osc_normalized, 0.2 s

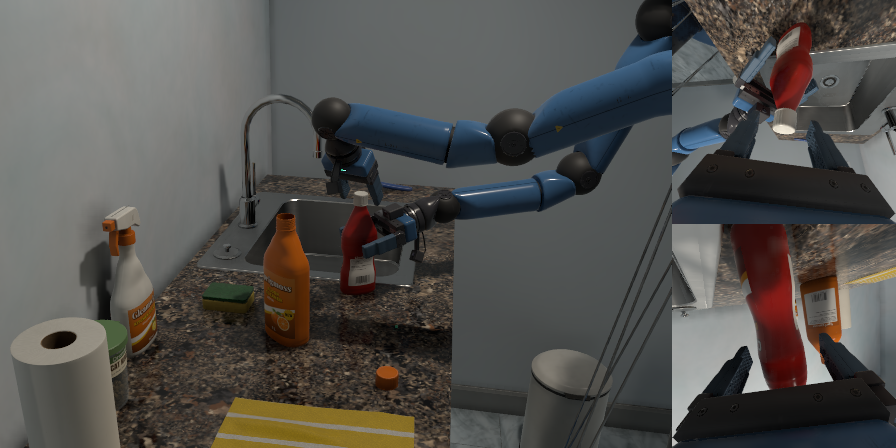R 683 57 119, 79 58 -21, -59 81 0, 94. L 677 52 225, -19 -54 -82, 94 -33 0, 66. Camera 516 1328 681, 15 -91 -38, -98 -17 2

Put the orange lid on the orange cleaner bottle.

[-0.038, -0.031, 0.010, 0.000, 0.000, 0.000, -1.00, 0.014, 0.036, 0.030, -0.003, 0.001, 0.066, -0.41]
